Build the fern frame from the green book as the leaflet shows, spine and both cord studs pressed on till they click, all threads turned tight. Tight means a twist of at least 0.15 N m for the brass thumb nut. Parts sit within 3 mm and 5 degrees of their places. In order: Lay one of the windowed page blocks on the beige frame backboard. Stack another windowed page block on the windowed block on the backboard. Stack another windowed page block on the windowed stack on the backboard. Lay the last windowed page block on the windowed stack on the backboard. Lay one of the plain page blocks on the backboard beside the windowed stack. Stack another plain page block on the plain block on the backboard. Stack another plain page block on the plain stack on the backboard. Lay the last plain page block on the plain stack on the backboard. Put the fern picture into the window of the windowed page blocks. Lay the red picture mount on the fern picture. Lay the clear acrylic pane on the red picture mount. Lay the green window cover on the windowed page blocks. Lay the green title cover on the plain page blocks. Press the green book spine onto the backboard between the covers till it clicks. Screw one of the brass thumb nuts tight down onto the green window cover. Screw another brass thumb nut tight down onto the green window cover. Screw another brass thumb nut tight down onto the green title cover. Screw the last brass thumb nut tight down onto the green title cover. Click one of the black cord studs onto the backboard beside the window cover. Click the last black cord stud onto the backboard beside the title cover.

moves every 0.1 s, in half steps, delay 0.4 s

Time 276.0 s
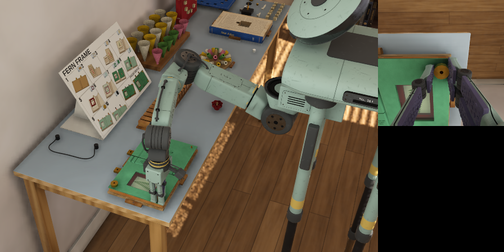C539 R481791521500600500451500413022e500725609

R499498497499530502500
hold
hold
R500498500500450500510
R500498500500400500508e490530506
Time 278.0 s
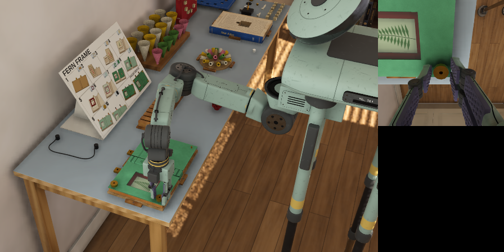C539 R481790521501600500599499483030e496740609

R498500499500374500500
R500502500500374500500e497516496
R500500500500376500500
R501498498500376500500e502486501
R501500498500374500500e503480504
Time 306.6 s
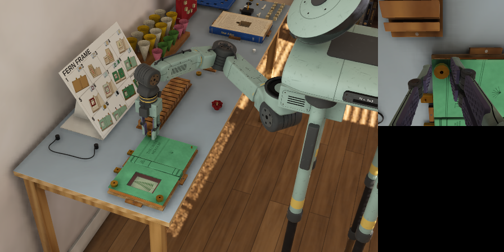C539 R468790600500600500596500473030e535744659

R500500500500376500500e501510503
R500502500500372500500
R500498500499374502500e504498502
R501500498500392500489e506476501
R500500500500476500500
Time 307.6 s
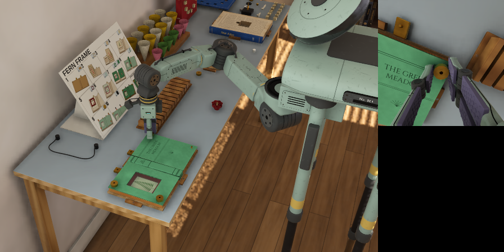C539 R468791600500600500506500600023e535742658

R499500502500626500500
R499500502500628500500e504470495
R499500502500624500500e505466494
R500500500500624500500
R500500500500626500500e505468494
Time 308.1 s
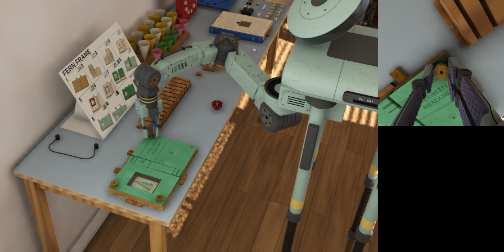C539 R468791600500600500596500528022e537736658

R500500500501626498500
R500500500500628500500e504466491
R500500500500626500500e503484495
R500500500500626500500e503494499
R500500500500626500500
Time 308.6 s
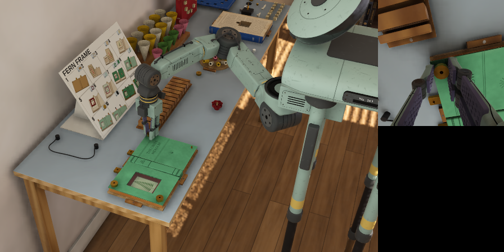C539 R468791600500600500567500426022e538728657

R500500500500624500500e499506502
R500500500500624500500
R500500500500624500500e500500500
R498500499500624500500e499502502
R498500499500626500500
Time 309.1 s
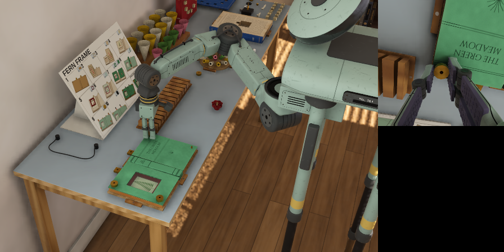C539 R468791600500600500462500408022e539725656

R498500499500626500500e500498500
R498500499500626500500e500500500
R498500499500618500500
R500500500500576500500
R500500500500530500500
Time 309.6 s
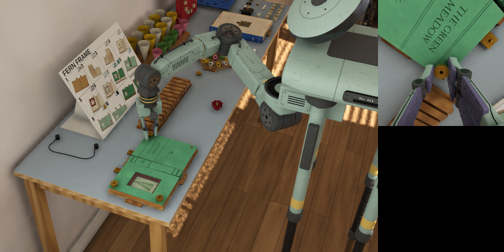C539 R468791600500600500401500483022e539725656

hold
hold
R499500502500450500510
R499500502500400500508e495526506
R500500500500380500500
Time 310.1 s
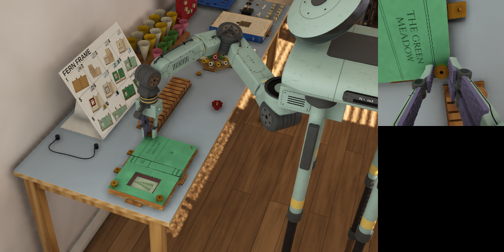C539 R468791600500600500412500548022e539724656

R500500500500376500500e495530506
R500502500500374500500
R499500502500374500500e496528505
R500500500500376500500
R500500500502374501500e493522501
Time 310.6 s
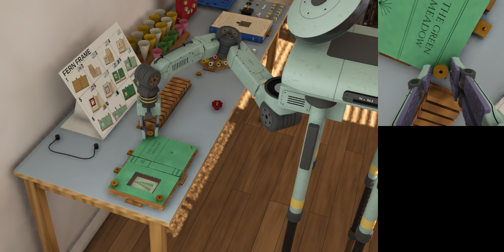C539 R468791600500600500401500484030e538728657

R498500499502374501500
R500500500500374500500e495522502
R500500500500376500500
R500500500500374500500e494520499
R498500499500374500500
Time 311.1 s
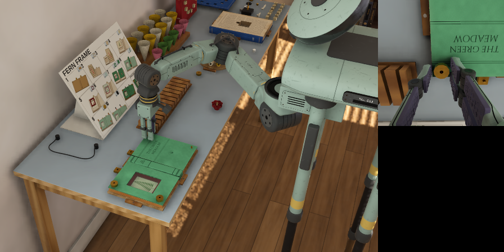C539 R468791600500600500472500404030e537736658

R498500499500376500500e497516501
R500500500500374500500
R500500500500372500500e497518501
R500502500500372500500
R501500498502376501500e502494501
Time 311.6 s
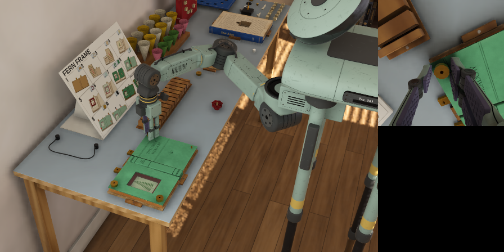C539 R468791600500600500581500442030e535743659

R501500498502374501500e504476500
R500498500500374500500e501482498
R500500500500374500500
R500502500500374500500e499518502
R500502500500376500500e502498501
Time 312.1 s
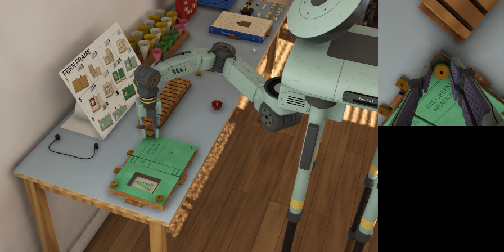C539 R468791600500600500592500539030e535746659

R500500500500392500489e504478500
R500498500500476500500
R500500500500564500500e504478500
R500500500500616500500
R500500500500626500500e504474497
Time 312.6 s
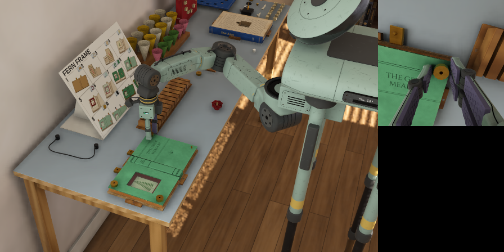C539 R468791600500600500498500600029e535743659

R500500500500626500496
R500500500500626500500e505474498
R500500500500622500500
R500500500500626500500e506470496
R500500500500624500500
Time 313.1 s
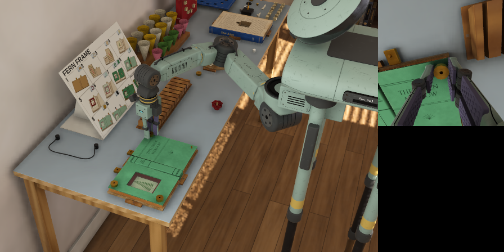C539 R468791600500600500567500574022e536739658

R500500500500628500500e505468494
R500500500500624500500
R500500500500624500500e507468495
R500500500500626500500
R500500500500626500500
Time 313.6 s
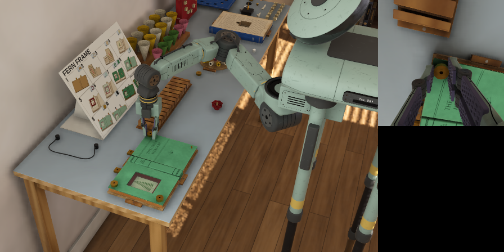C539 R468791600500600500592500462022e538731657

R500500500500624500500e503494499
R500500500500626500500
R500500500500628500500e499506502
R500500500500626500500
R500500500500628500500
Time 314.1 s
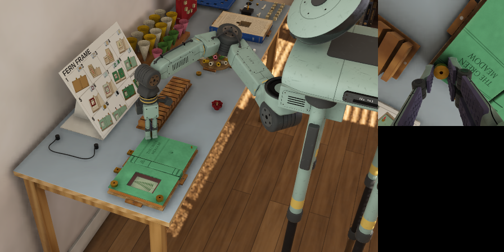C539 R468791600500600500518500402022e539725656

R500500500500624500500e499506502
R500500500500624500500
R500500500500626500500
R500500500500628500500e500500500
R500500500500616500500
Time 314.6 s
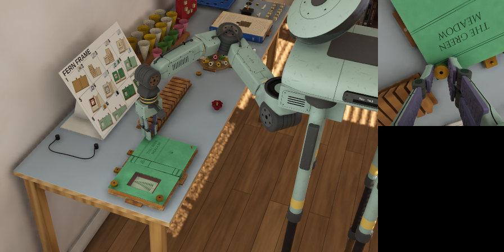C539 R468791600500600500412500452022e539725656

R500500500500574500500
R500500500500528500500
R500500500500506500500
hold
hold
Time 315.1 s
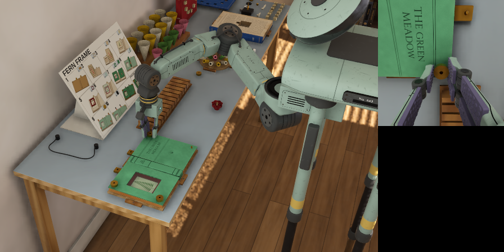C539 R468791600500600500411500546022e539724656

R499500502500450500510
R499500502500400500508e497524507
R499500502500376500500
R500500500502376501500e495528506
R501502498500372500500
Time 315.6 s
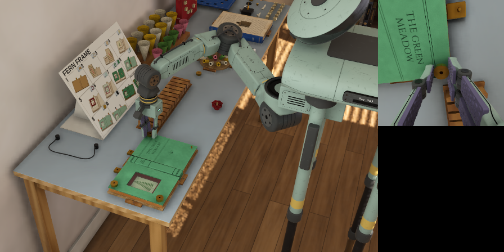C539 R468791600500600500411500547022e539724656

R500500500500372500500e496528505
R499500502500376500500
R499500502502378501500e493524501
R500500500500376500500
R500500500500374500500e496522503
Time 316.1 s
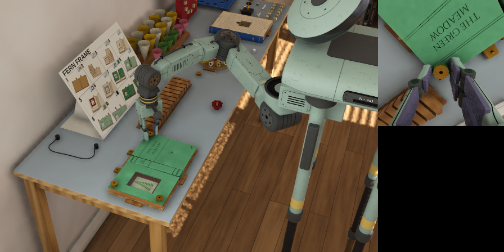C539 R468791600500600500419500441030e538732658

R498500499500374500500
R500500500502376501500e496516500
R501500498500376500500
R500500500500374500500e497516501
R498500499500374500500
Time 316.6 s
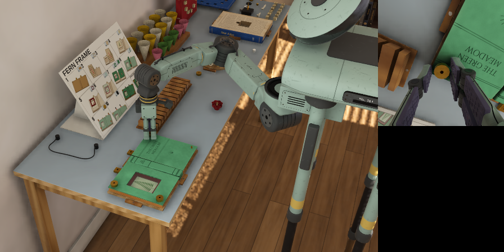C539 R468791600500600500528500404030e536740659

R498500499500374500500e497516501
R501500498500374500500
R500500500502376501500e502494501
R500502500500374500500e503480499
R500500500500374500500e504490502
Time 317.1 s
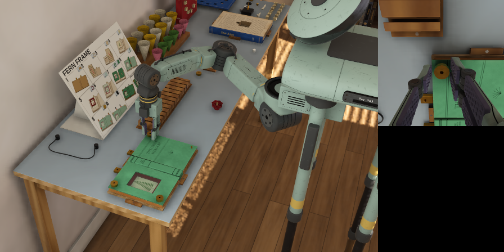C539 R468791600500600500599500484030e535745659

R500500500500374500500
R501500498500374500500e499518502
R500500500500374500500e500504500
R502500501500390500489e506478501
R500500500500476500500e508468502
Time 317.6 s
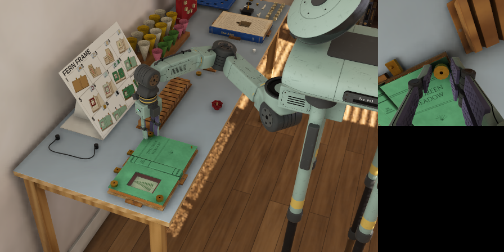C539 R468791600500600500558500582030e535745659

R500500500500564500500
R500500500500614500500e506478501
R499500502500626500500
R499500502500626500500e505474498
R499500502500626500496
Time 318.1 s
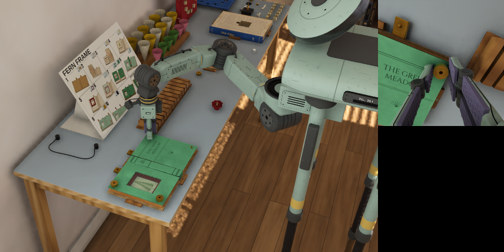C539 R468791600500600500506500600023e535742658

R499500502500626500500e504470495
R499500502500624500500
R499500502500626500500e506472496
R499500502501626498500
R500500500501626498500e505466494
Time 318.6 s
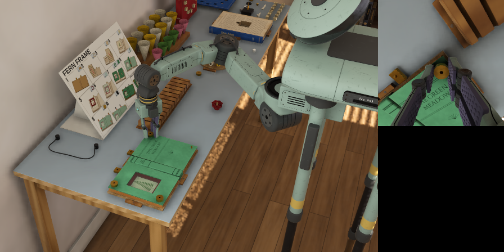C539 R468791600500600499592500539022e537737658

R500500500500624500500
R500500500500624500500e506466492
R500500500500626500500
R500500500500626500500e501494498
R500500500500626500500
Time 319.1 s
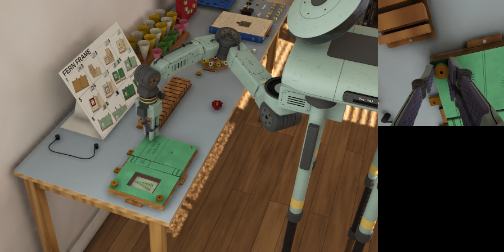C539 R468791600500600500575500434022e538729657

R500500500500626500500e499506502
R500500500500626500500
R500500500500624500500
R500500500500626500500e499506502
R500500500500624500500
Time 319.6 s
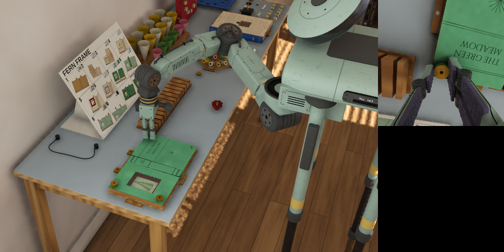C539 R468791600500600500472500404022e539725656

R498500499500624500500
R498500499500624500500e498500499
R498500499500616500500
R500500500500576500500
R500500500500528500500
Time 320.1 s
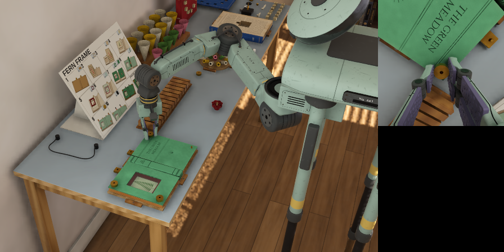C539 R468791600500600500400500495022e539724656

hold
hold
R500500500500452500510
R500500500500406500508e497526507
R500500500500386500500
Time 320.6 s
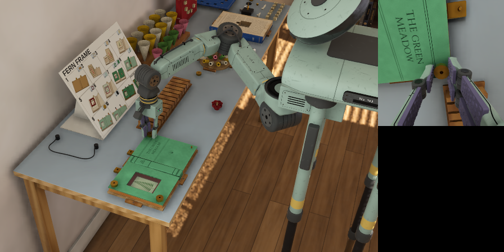C539 R468791600500600500413500549022e539724656

R500498500500384500500e495528506
R500500500500380500500
R499500502500382500500e496526505
R499502502500382500500
R499500502500382500500e495522502
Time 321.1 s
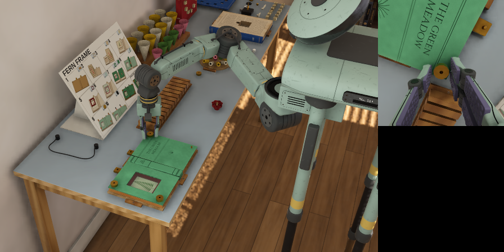C539 R468791600500600500401500488031e538728657

R500500500500382500500
R501500498500382500500e495522502
R500500500502382501500
R498500499502384501500e494516499
R500502500500382500500
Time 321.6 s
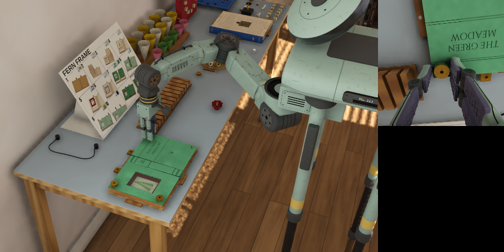C539 R468791600500600499472500404030e537737658

R498500499500382500500e496516500
R500500500500382500500
R500500500500384500500e497516501
R500502500500380500500
R500500500502382501500e495512497
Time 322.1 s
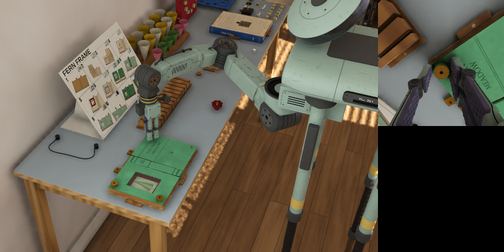C539 R468791600500600500570500429030e536742659

R499500497500384500500e498504499
R501498498500384500500e503480499
R500500500500382500500e503480499
R500500500500384500500
R500502500500382500500e499516502
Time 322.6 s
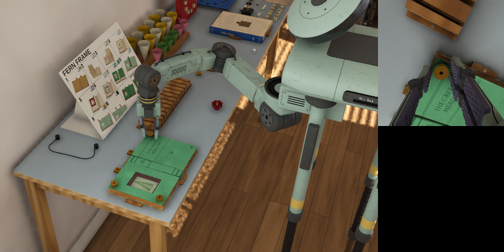C539 R468791600500600500597500526030e535746659

R500500500500398500469
R500498500500476500500
R500500500500564500500e504492502
R500500500500608500500
R499500502500618500500e504478500
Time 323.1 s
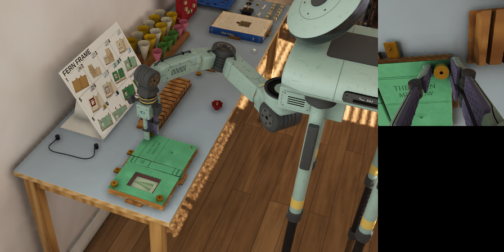C539 R468791600500600500536500593030e535745658

R499500502500616500500
R499500502500620500500e506478501
R499500502500620500500
R499500502500620500500e504474497
R501500503500620500500
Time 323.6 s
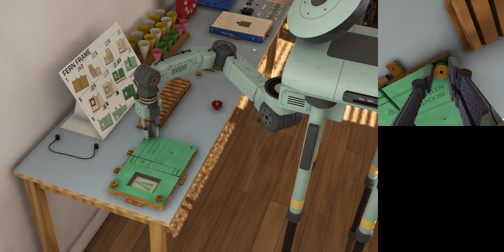C539 R468791600500600500584500555022e535743659

R502500501500618500500
R502500501501618498500e504476497
R502500501501620498500
R502500501500618500500e504472495
R502500501500618500500
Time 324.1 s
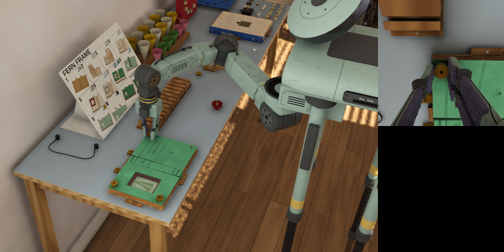C539 R468791600500600500583500444022e537738659

R500500500500616500500e505470494
R500500500500618500500
R500500500500618500500e504466491
R500500500500620500500
R500500500500618500500
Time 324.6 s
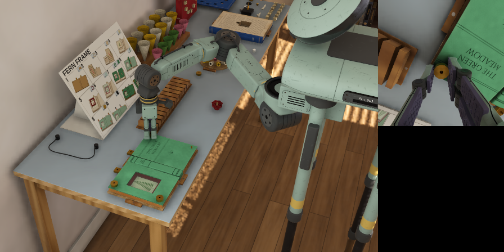C539 R468791600500600500502500400022e538732658

R500500500500616500500e500500500
R500500500500618500500
R500500500500612500500
R500500500500574500500e503480495
hold
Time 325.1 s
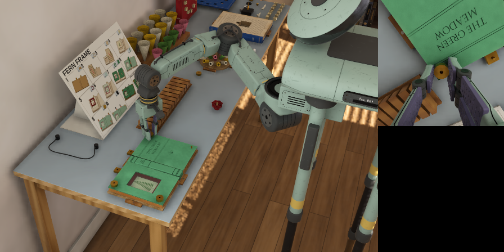C539 R468791600500600500409500458022e539725656

R500500500500506500500
hold
R500500500500502500516
hold
hold
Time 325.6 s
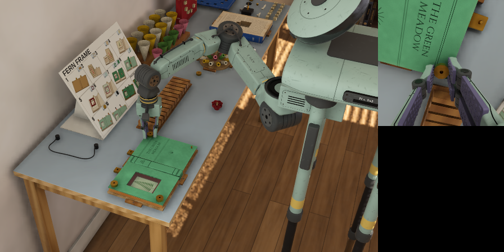C539 R468791600500600500400500510022e539722655

hold
hold
hold
R500498500500498500500
R503484504500488500500e504512506
R505468513500476500500e509524513
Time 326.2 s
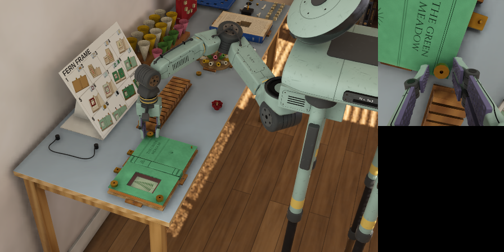C539 R468791600500600500401500511038e539722655

R514464536500460500500e526524524
R524470560500446500500e547520532
R534484585500436500500e567518537
R540496601500432500500e577522537
R542500607501430498500e582514533
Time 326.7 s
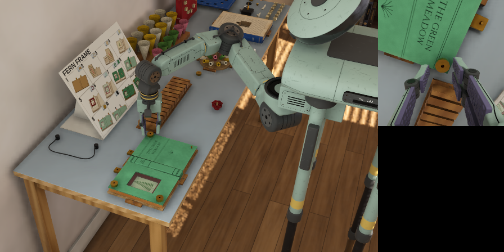C539 R469787602500600500400500499038e540725657

R543500605501430498500e580516528
R542500607500428500500e577524524
R542500607502428501500e573530520
R543500609503428499500e570530516
R543500605501430498500e559526511
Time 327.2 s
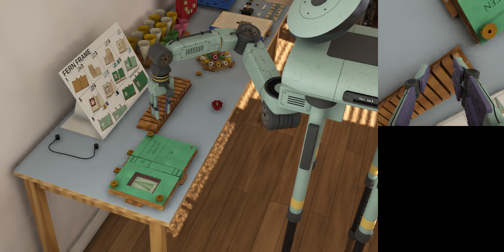C539 R480784628500600500421500438038e562731667

R544500608501428498500e558524508
R542502607502430501500e551522505
R541502609502430501500e553510501
R543500609503428499500e543500499
R544498608503428499500e534502499
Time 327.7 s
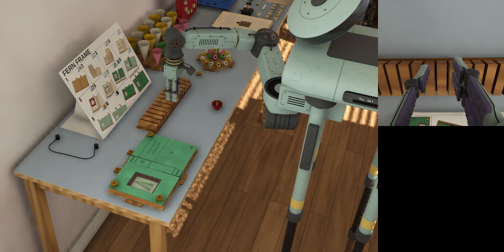C539 R490784654500600499468499405038e576737670

R543500605500428500500e527510500
R542500607500428500500e522512500
R541500609502428501500e513508500
R540500601503432499500e507502499
R536502591503440499500e503500499
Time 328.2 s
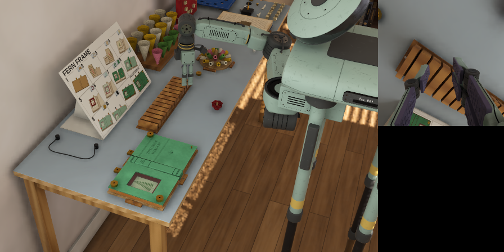C539 R501784681500600500530500405038e589740671

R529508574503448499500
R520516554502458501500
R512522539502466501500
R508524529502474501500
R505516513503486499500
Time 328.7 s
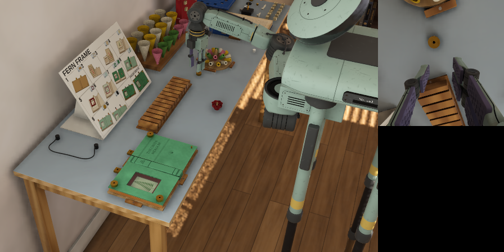C539 R512784708500600499578499437038e592742671

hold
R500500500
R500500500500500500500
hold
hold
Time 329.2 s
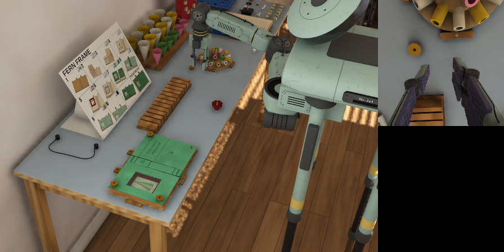C539 R515789715500600500590500457038e592745671

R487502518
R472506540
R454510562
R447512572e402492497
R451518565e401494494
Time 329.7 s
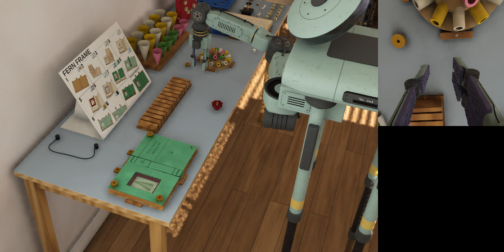C539 R515789715500600500590500457038e592745671

R462524551502500501500e423502489
R480534528
R495536511
R501526503
hold
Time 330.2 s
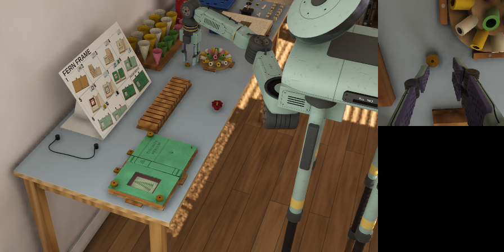C539 R504792731500600499590499457038e571744671

hold
R500500500500500500481
hold
hold
hold
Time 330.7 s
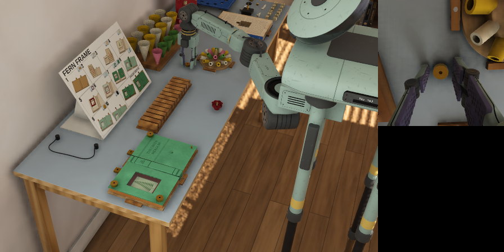C539 R502798733500600499590500457038e566747670

hold
hold
hold
R500498500500500500496
hold
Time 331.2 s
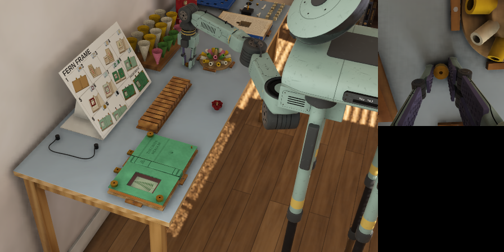C539 R502798733500600499590500457023e566747670

hold
R500500500
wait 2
R500478496502490501500
R500454487502476501500
R502430472500460500500
R503424453498446499500e532462498
R503442421498438499500e555474502
R504470391498434499500e572492503
R504490373498432499500e575496501
